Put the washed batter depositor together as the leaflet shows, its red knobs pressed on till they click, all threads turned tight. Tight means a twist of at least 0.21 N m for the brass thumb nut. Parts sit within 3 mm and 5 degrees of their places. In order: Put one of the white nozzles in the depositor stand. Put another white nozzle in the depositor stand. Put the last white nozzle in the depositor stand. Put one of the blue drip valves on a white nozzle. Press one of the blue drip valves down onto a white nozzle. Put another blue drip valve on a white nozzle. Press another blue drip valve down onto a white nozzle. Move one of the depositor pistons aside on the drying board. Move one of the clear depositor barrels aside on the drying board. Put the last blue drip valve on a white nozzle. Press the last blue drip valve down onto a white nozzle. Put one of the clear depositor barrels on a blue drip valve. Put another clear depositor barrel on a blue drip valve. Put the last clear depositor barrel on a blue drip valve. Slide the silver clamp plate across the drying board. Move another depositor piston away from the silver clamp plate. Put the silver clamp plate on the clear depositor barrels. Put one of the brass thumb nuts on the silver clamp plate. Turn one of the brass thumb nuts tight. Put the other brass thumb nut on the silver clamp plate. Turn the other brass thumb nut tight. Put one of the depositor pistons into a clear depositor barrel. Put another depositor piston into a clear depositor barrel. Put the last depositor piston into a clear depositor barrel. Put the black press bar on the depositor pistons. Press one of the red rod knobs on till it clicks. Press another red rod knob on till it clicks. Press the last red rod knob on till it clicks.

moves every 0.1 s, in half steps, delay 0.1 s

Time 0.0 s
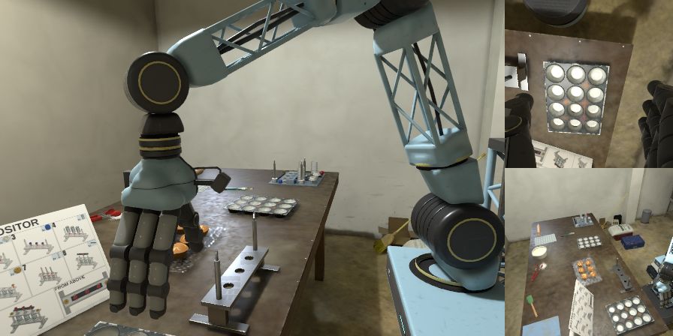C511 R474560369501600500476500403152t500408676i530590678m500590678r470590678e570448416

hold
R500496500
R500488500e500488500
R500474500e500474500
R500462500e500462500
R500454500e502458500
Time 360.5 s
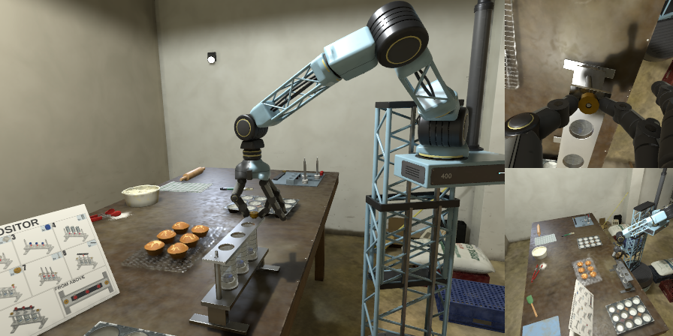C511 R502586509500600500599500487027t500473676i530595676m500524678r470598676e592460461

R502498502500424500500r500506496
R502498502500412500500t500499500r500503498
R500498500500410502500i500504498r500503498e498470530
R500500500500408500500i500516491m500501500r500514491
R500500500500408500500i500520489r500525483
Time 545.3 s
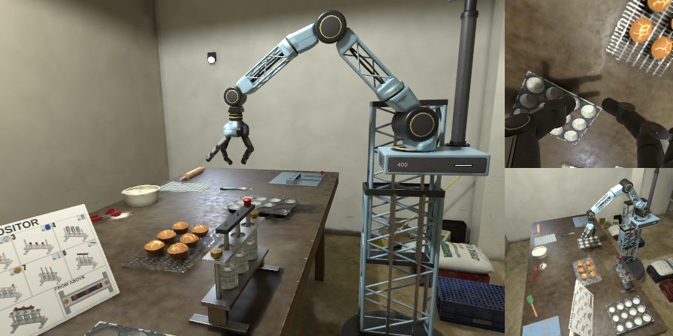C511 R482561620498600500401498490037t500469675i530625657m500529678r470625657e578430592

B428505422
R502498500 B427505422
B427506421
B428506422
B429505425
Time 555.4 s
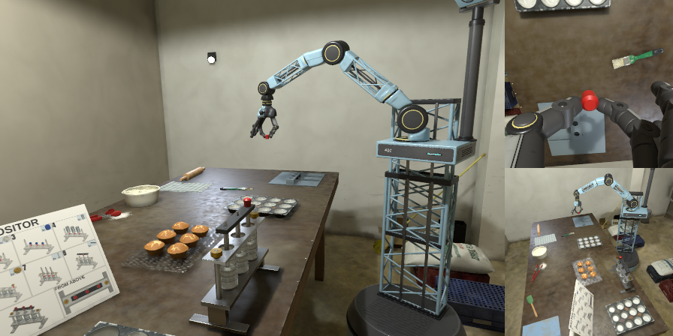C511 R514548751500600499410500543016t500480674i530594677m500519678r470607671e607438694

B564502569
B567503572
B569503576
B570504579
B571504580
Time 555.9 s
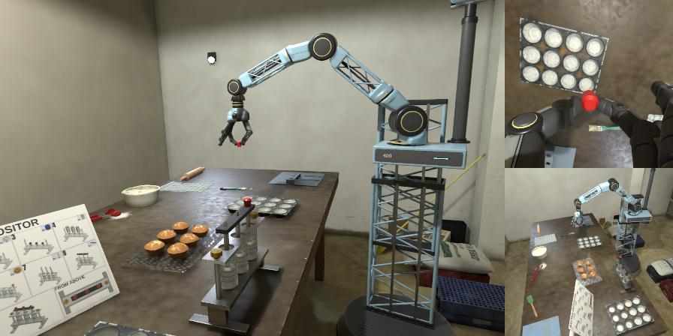C511 R474548661500600499401500515016t500480674i530594677m500519677r470607671e578439629

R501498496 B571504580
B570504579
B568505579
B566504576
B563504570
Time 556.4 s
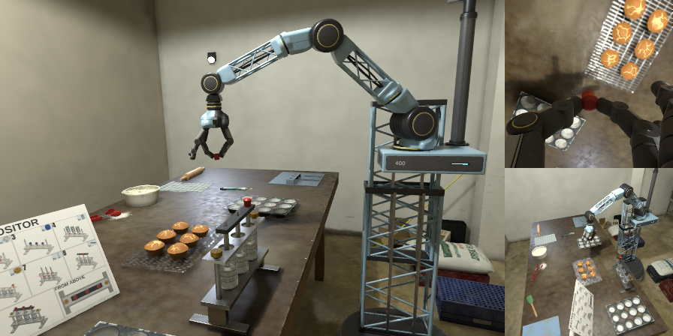C511 R463548565500600500401500485016t500480674i530594677m500519677r470607671e572439565

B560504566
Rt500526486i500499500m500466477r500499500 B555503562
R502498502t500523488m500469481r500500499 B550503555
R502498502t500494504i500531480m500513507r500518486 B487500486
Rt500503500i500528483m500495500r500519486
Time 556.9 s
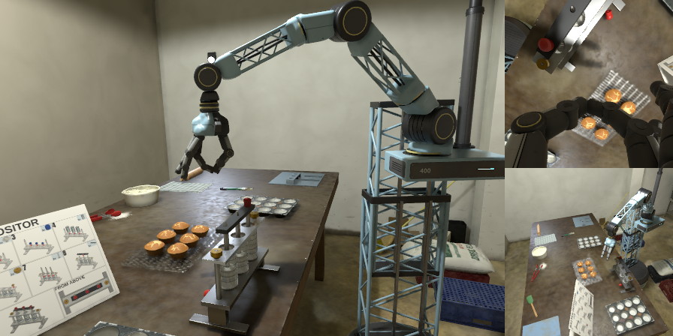C511 R472548500500600500406500466000t500488672i530595676m500504672r470604673e578439525

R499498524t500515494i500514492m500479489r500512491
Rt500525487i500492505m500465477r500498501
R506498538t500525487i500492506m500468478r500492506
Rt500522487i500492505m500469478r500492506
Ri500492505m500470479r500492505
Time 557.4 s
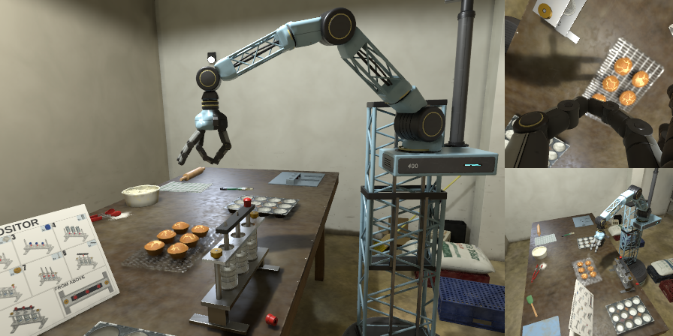C511 R467544538500600496403499475000t500489673i530610668m500505674r470613667e575438542

Rt500520487i500492505r500492505
Ri500492505m500471479r500492505
Rt500519487i500492504m500472479r500492505
R508488551496500501500t500518488m500473480 B498500499
Rt500517488i500496502m500474480
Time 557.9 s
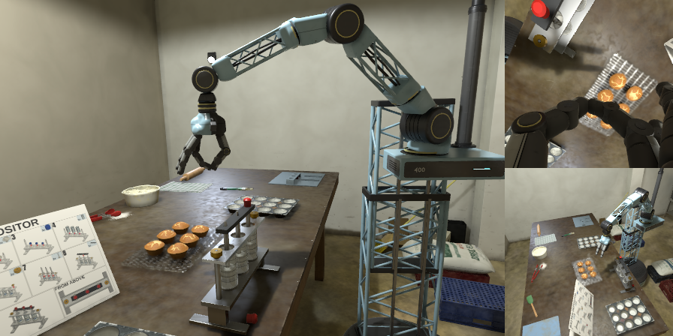C511 R467548522500600501404501473000t500489671i530599675m500505672r470602674e575439538

Ri500497501m500475482r500499500
Rt500516489
Rt500515490m500476483r500499500
Rt500514491i500498501m500478485r500496502
Rt500509495i500491503m500485491r500491504
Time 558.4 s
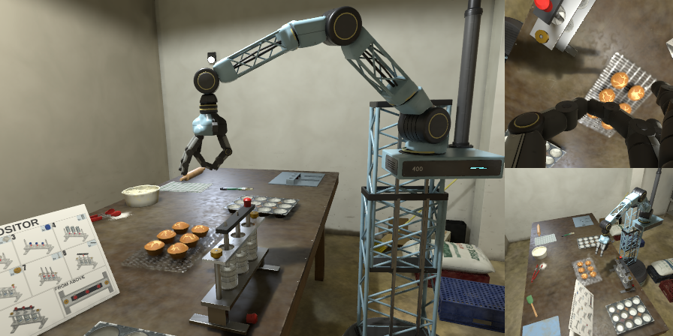C511 R467549524501600500404501473000t500488669i530595676m500505670r470599675e574439538

R501500496t500504498m500492496r500491504
R502500490500500500500t500499500i500491503m500500501r500491504
Rt500494502i500491503m500507504r500491503
Rt500490504i500495502m500515507r500495502
Ri500510497r500506497
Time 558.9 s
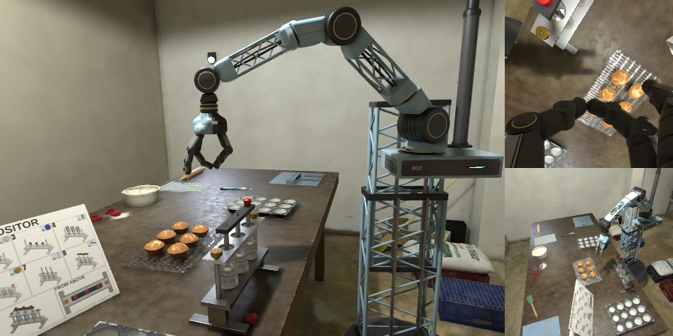C511 R467549526501600499404500473002t500484671i530582681m500509673r470586680e575439539

Rt500509497i500520492m500486493r500516493
Rt500527487i500519492m500460474r500516492
Rt500536480i500509496m500452463r500508496
Rt500526485i500496502m500467475r500496502
Rt500520489i500491504m500473482r500491504
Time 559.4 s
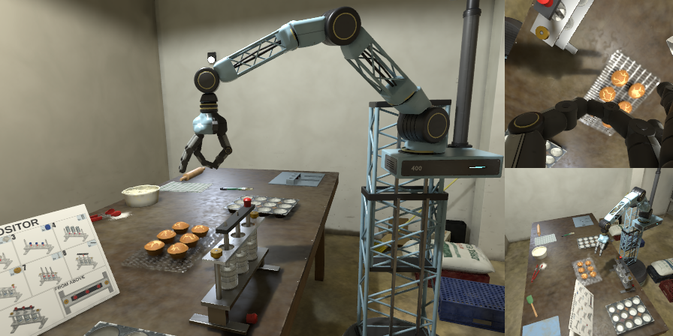C511 R467549526501600499404500473000t500488670i530601673m500504670r470600673e575439539

Rt500514492i500491504m500480488r500491504
Rt500509495i500491504m500487493r500491504
Rt500503498i500491503m500494497r500491503
Rt500497501i500491503m500502502r500491503
Rt500492503i500491503m500510505r500491503
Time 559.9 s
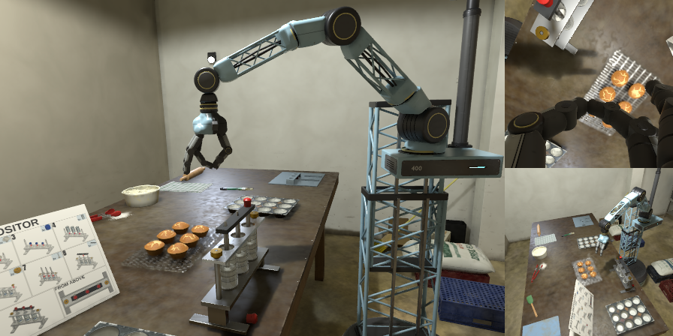C511 R467549526501600499404500473000t500487670i530586680m500505671r470586680e575439539

Rt500490504i500501500m500515507r500501500
Rt500500501i500515494m500501501r500515494
Rt500519492i500520492m500473485r500521492
Rt500534481m500453465r500515494
Rt500530482i500504498m500461469r500504498
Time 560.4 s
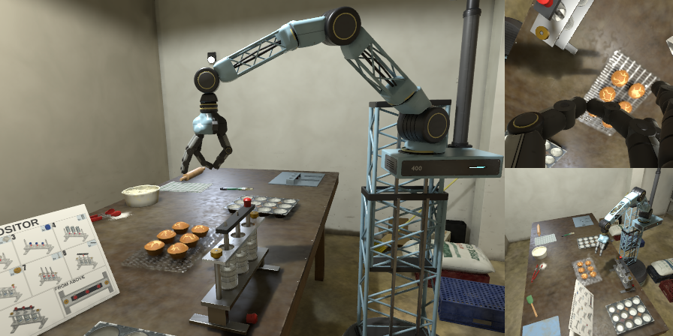C511 R467549526501600499404500473000t500487671i530598675m500504671r470598675e575439539

R506500491500498500500t500523486i500502499m500468476r500501499
R514500474500494500500t500505496i500511493m500490493r500511493
R522498454500488500500t500483504i500519488m500519506r500519487
R530498437500484500500t500475505i500519487m500531508r500516489
R537502420500480500500i500515489r500513491
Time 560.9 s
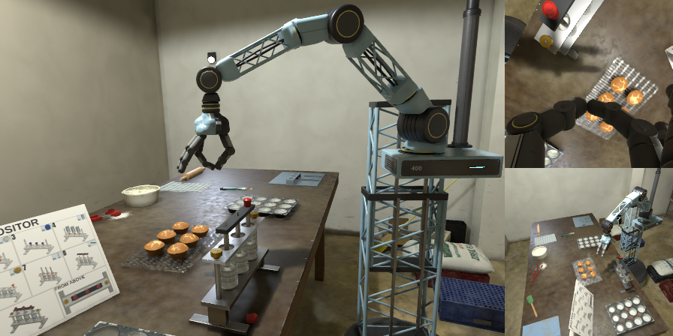C511 R470549519501600499406500467007t500481671i530614666m500512673r470613666e576438537

R545506405500478500500t500487502m500515503
R549512394500474500500t500496501m500503501r500505496
R552518388502472500500t500500501m500499500
R552526388502472500500t500501501m500498500
R552534388500474500500t500502501r500503497
